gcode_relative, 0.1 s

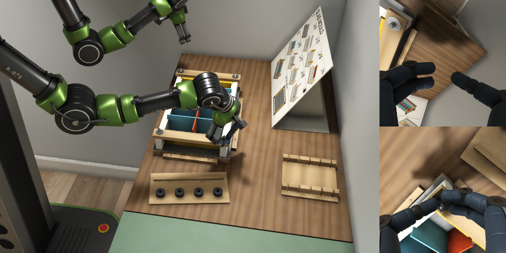R 665 32 939, 2 1 -100, -65 -76 -2, 8, tips 0 -14 129, 12 7 129, -12 15 131. L 449 489 1021, 17 13 -98, -49 87 3, 21, tips 0 20 129, 12 -18 130, -12 -18 131. Base. Camera 730 -963 1833, -13 75 -64, 99 17 0

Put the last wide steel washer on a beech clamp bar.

T1 G91 G1 X0.0 Y0.0 Z0.0 A0.0 B0.0 C0.0 S9.8
T1 M100 (thumb) 0.0 -1.5 0.0
T1 M100 (index) 0.0 1.7 0.2
T1 M100 (middle) 0.0 1.5 0.0
T2 G91 G1 X0.0 Y0.0 Z0.0 A0.0 B0.0 C0.0 S20.9
